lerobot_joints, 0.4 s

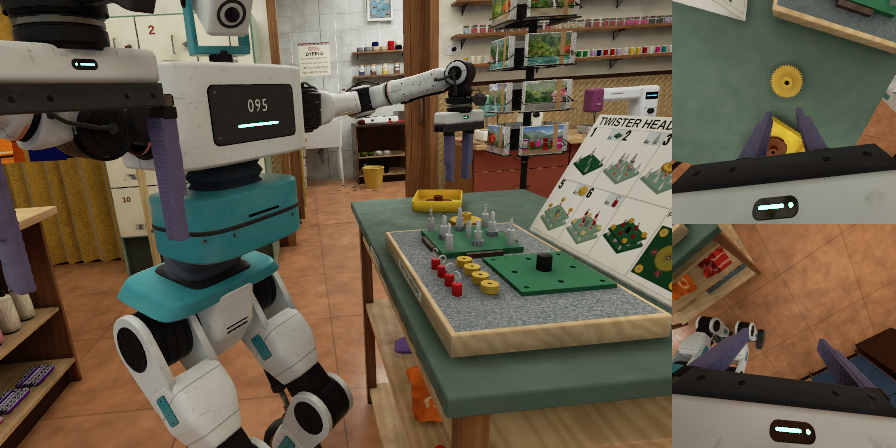R joints -3 109 24 117 -64 99 -147, 330 -386 218, 0 0 -100, 0 -100 0, 128. L joints 86 99 -75 102 -87 101 -25, 314 554 120, -1 0 -100, -47 -88 0, 44. Torso joints 272. Base. Camera 707 -564 333, -56 78 -28, 82 57 -6
{"right_j1.pos": -3.0, "right_j2.pos": 108.6, "right_j3.pos": 23.8, "right_j4.pos": 116.7, "right_j5.pos": -63.9, "right_j6.pos": 99.0, "right_j7.pos": -146.7, "right_grip.pos": 100, "left_j1.pos": 86.2, "left_j2.pos": 99.3, "left_j3.pos": -75.5, "left_j4.pos": 102.3, "left_j5.pos": -87.3, "left_j6.pos": 100.8, "left_j7.pos": -25.0, "left_grip.pos": 34, "t1.pos": 271.8, "forward.pos": 0.0, "left.pos": 0.0, "turn_left.pos": 0.0}

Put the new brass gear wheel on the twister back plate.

{"right_j1.pos": -2.8, "right_j2.pos": 108.5, "right_j3.pos": 23.8, "right_j4.pos": 116.7, "right_j5.pos": -63.9, "right_j6.pos": 99.1, "right_j7.pos": -146.7, "right_grip.pos": 100, "left_j1.pos": 81.9, "left_j2.pos": 94.1, "left_j3.pos": -78.6, "left_j4.pos": 104.5, "left_j5.pos": -88.6, "left_j6.pos": 93.2, "left_j7.pos": -17.9, "left_grip.pos": 34, "t1.pos": 271.8, "forward.pos": 0.0, "left.pos": 0.0, "turn_left.pos": 0.0}
